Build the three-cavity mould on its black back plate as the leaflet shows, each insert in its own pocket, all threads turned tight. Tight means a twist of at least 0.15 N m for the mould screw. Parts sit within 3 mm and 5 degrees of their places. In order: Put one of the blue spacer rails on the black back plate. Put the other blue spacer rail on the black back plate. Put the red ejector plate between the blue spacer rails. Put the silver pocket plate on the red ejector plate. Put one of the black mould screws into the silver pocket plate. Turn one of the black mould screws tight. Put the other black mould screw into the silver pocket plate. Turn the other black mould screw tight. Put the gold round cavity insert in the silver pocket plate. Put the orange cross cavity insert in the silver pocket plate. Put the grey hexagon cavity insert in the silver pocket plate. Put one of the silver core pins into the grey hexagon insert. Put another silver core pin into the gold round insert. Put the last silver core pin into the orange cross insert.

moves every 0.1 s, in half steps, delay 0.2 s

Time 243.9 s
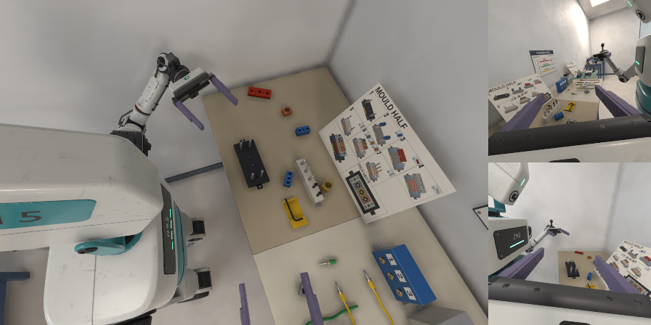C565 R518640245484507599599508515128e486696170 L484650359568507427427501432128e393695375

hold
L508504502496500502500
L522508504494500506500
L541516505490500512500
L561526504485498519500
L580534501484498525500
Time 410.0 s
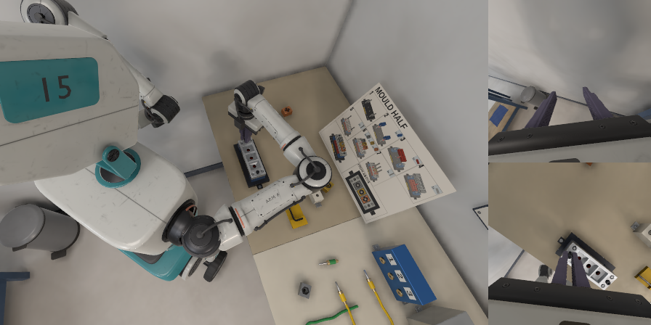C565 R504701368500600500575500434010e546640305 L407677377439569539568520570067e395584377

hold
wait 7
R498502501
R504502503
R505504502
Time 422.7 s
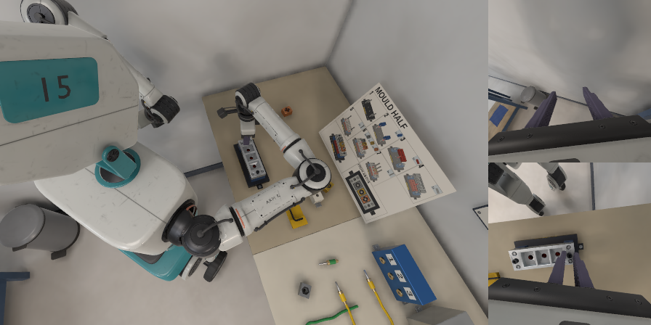C565 R505703368499600500466499594018e546643305 L407677377439569539568520570067e395584377

R500500500499400498500
R500500500500400500500e501494497
R500500500500402500500
R500500500500420500500
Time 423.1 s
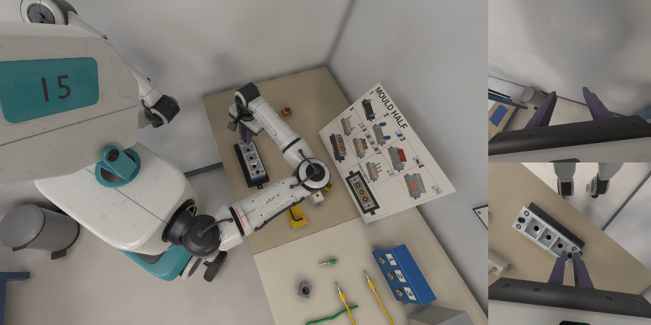C565 R505704368500600500410500544018e546642305 L407677377439569539568520570067e395584377

R500500500500442500482
R500500500500462500500
R500500500500478500500
R500500500500490500500
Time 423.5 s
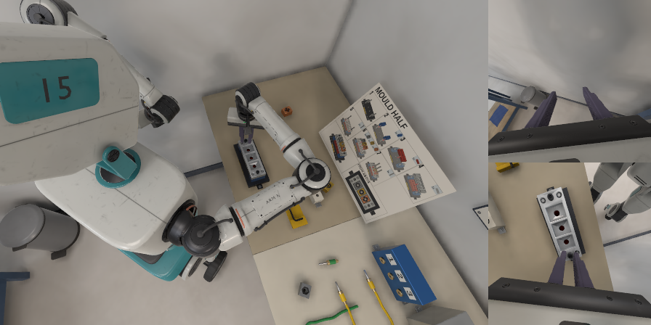C565 R505703368500600500400500505018e546642305 L407677377439569539568520570067e395584376

R502500499
hold
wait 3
R502500499500544500500
R502500499500586500500
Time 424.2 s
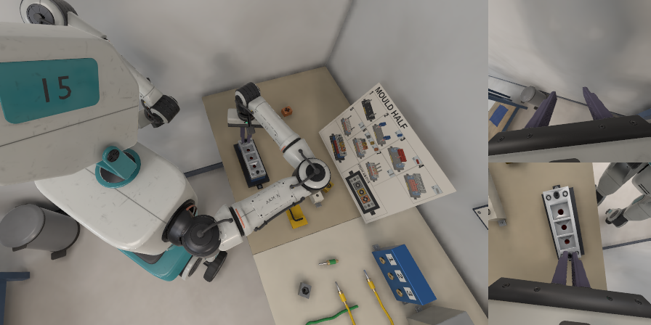C565 R505703368499600500400499503010e546643305 L407677377439569539568520570067e395584377

R502500499499600498500
R502500499500602500500
R502500499500602500500
R502500499500600500500
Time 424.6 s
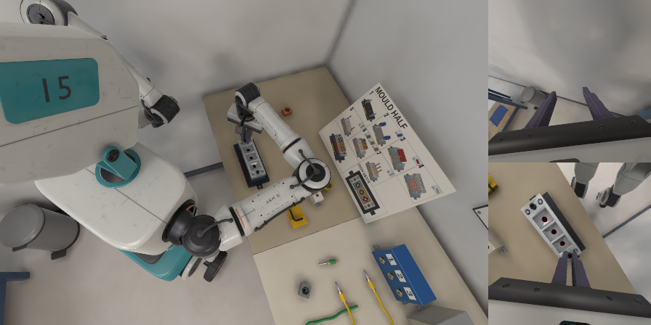C565 R505704368500600500426499567010e546643305 L407677377439569539568520570067e395584376

R502500499500600500500e500494500
R500500500500600500500
R500500500500600500500
R500500500498602501500
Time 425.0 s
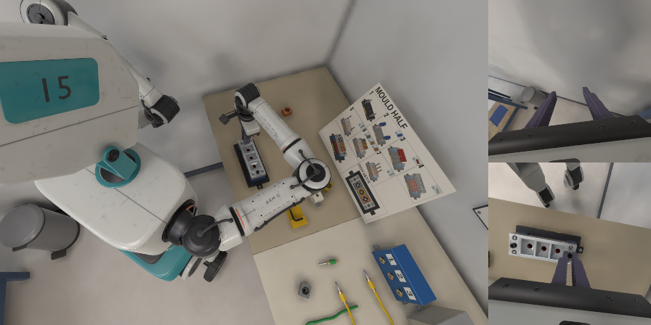C565 R505704368500600501493500600010e546642305 L407677377439569539568520570067e395584377

R500500500498602501500
R501500502500600500500
R501500502500600500500e501492497
R501500502500600500500
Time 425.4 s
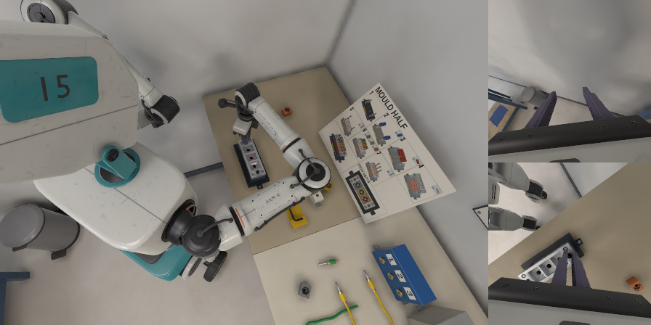C565 R505704367500600500557500582010e546642305 L407677377439569539568520570067e395584377

R501500502500600500500
R501500502500602500500
R501500502502602499500
R501500502502600499500
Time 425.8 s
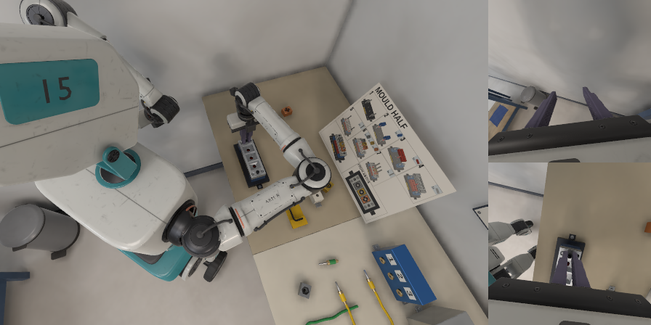C565 R505704367499600500598501519010e546641305 L407677377439569539568520570067e395584376

R503500501500600500500
R503500501500600500500
R503500501500602500500
R503500501500602500500
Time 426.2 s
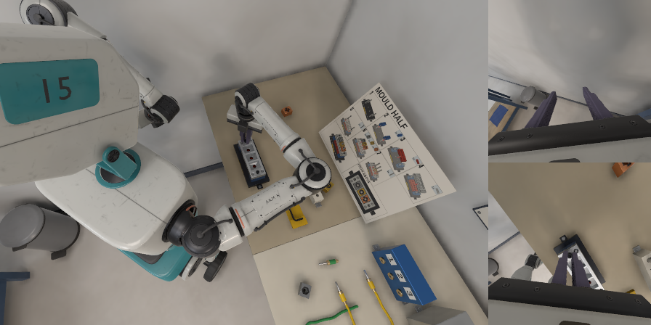C565 R505704367500600500578500438010e546641305 L406677377439569539568520570067e395584376

R503500501500600500500e500494500
R503500501500600500500
R503500501500602500500
R503500501500598500500
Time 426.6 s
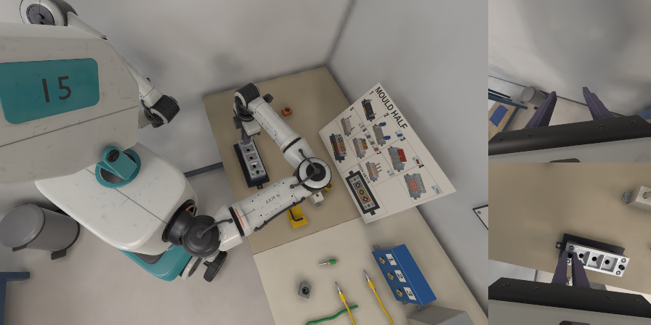C565 R505704368500600501513501401010e546641305 L407677377439569539568520570067e395584377

R503500501500580500500
R503500501498560501510
R503500501498538501508
R503500501499522498500
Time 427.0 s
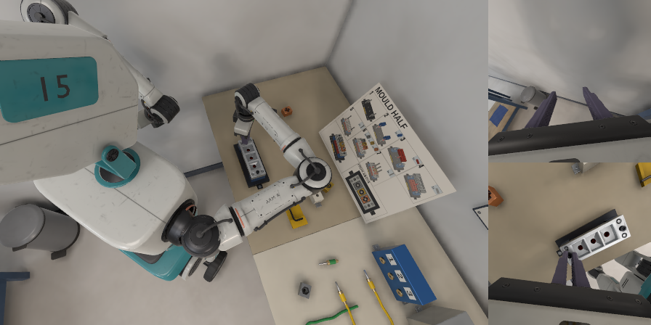C565 R505704368499600500453500412010e546641305 L406677377439569539568520570067e395584377

R502500499
hold
hold
hold
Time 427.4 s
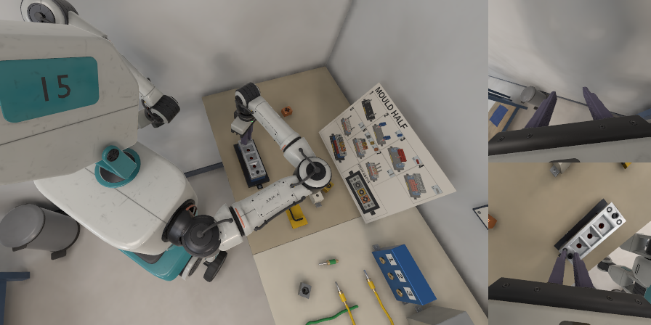C565 R505704368500600500445500417018e546641305 L407677377439569539568520570067e395584377

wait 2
R500500500500458500500
R500500500500414500500e501494497
R500500500500400500500
R500498500500398500500
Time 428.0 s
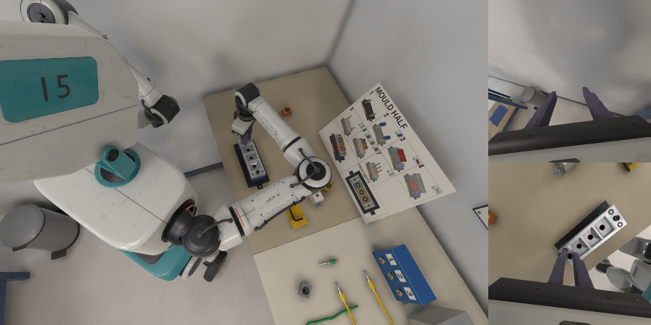C565 R505704368500600500474500403018e546640305 L407677377439569539568520570067e395584376

R498500501500398500500
R500502500500398500500
R500500500500398500500
R500500500500400500500
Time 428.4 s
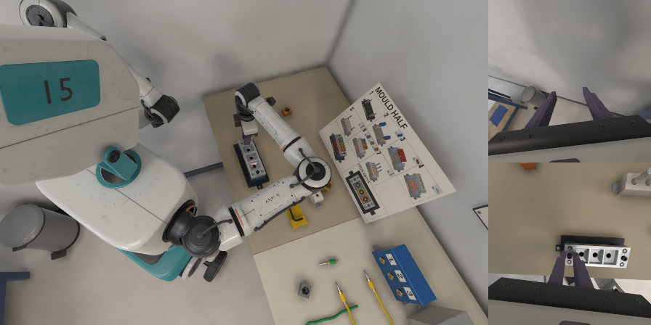C565 R505704368500600500549500413018e546641305 L407677377439569539568520570067e394585376

R500500500500400500500
R500500500500398500500
R500500500501398502500e500496500
R498500501501398502500
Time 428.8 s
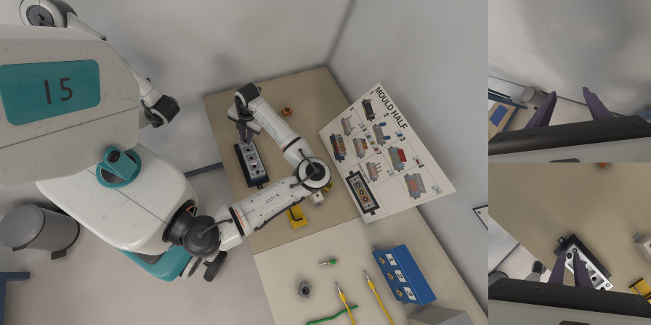C565 R505704368500600500593500463018e546642305 L407677377439569539568520570067e394585376

R500500500500398500500
R500502500500398500500
R500500500500398500500
R500500500500400500500
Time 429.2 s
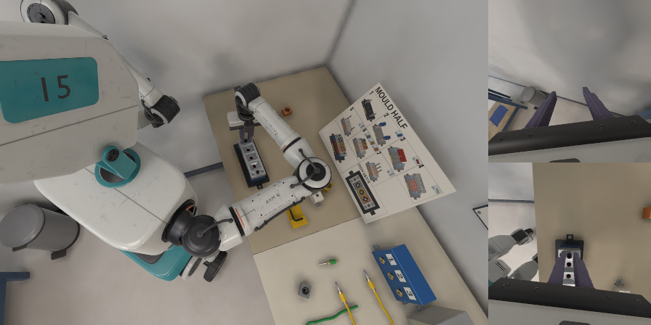C565 R505704368500600500588500548018e546642305 L407677377439569539568520570067e395584377

R500500500500400500500
R500500500500398500500
R500500500500398500500
R500500500500398500500
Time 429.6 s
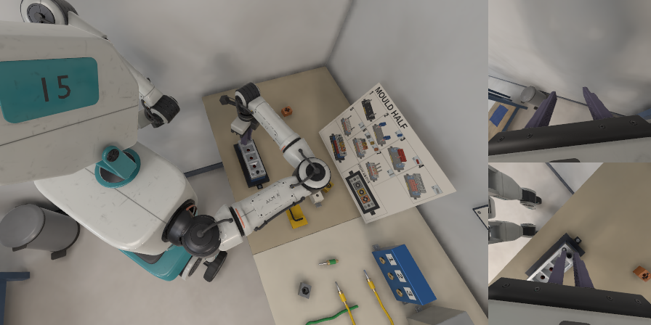C565 R505704368500600500529500596018e546642305 L407677377439569539568520570067e395584377

R500500500500398500500e501492497
R500500500500398500500
R500498500500400500500
R500498500500400500500
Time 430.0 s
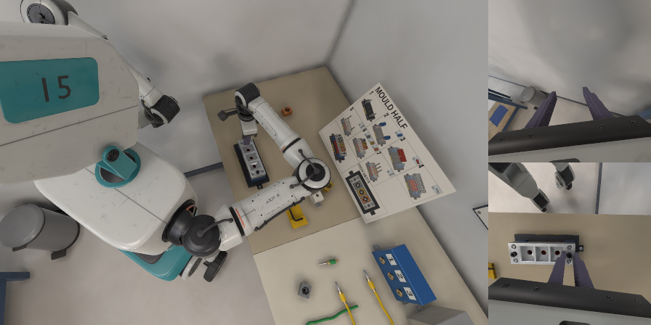C565 R505704368500600500453500588018e546642305 L407677377439569539568520570067e395584376

R500500500500398500500
R500500500500402500500
R500500500500420500500
R500500500500440500482
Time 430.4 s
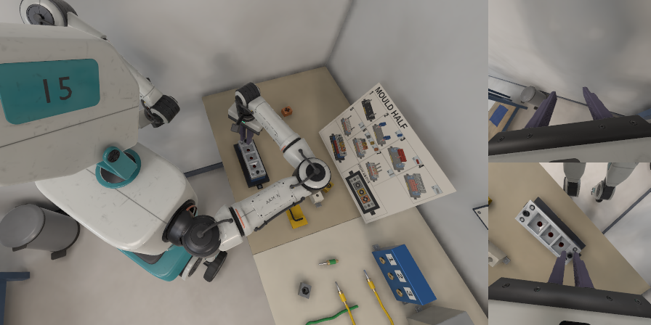C565 R505704368500600500408500540018e546643305 L407677377439569539568520570067e395584376

R500500500500462500500
R500502500500478500500
hold
hold
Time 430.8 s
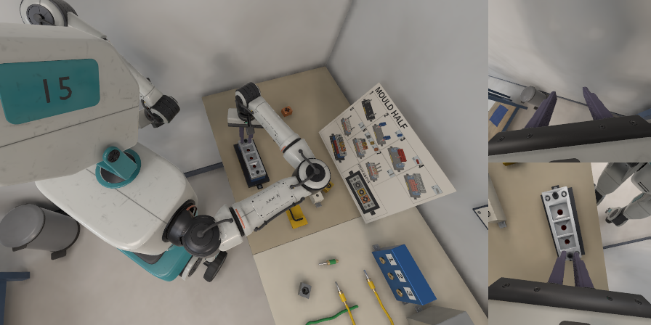C565 R505704368500600500400500501018e546643305 L407677377439569539568520570067e395584376

R502500499
hold
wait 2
R502500499499542498500
R502500499499586498500
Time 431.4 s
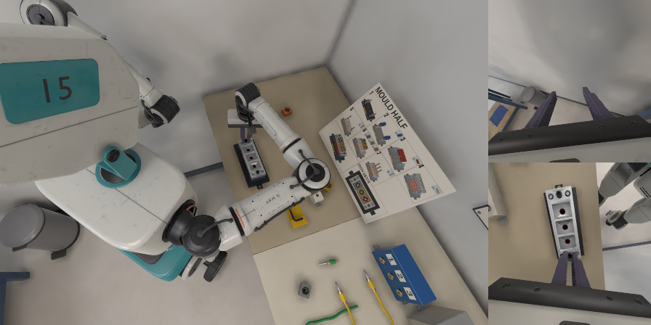C565 R505704368499600500400499499010e546643305 L407677377439569539568520570067e395584376

R502500499500600500500
R500500500500602500500
R500500500500602500500e500492500
R500500500500600500500
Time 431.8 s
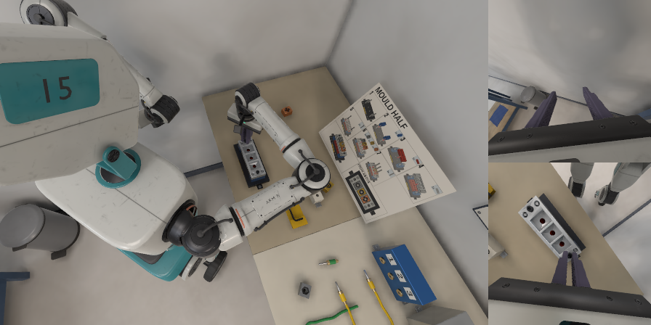C565 R505704368500600500430500571010e546643305 L407677377439569539568520570067e395584376

R500500500500600500500
R500500500500602500500
R500500500500602500500
R500500500500602500500
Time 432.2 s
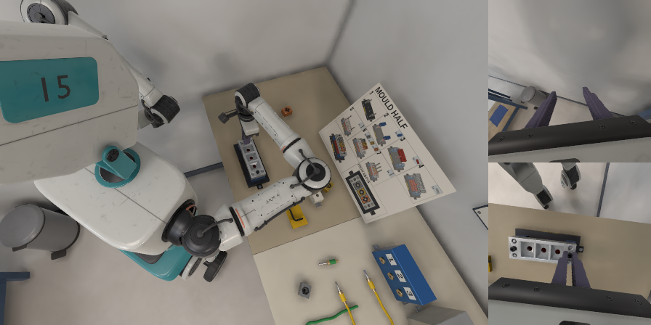C565 R505704368500600500490500600010e546642305 L407677377439569539568520570067e395584377

R500500500500602500500
R500500500500602500500
R501500502500600500500e500494500
R501500502500600500500
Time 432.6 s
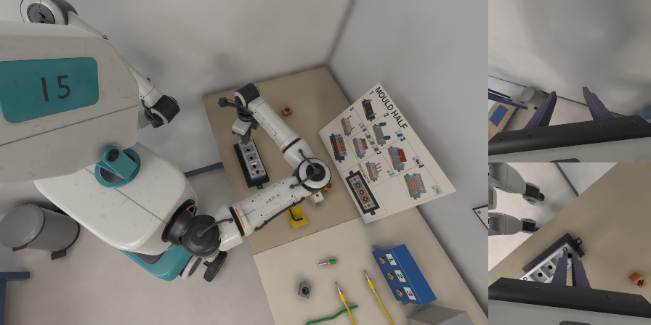C565 R505704367500600500570500571010e546642305 L407677377439569539568520570067e395584377

R501500502500602500500
R501500502500602500500
R501500502500602500500
R501500502500602500500
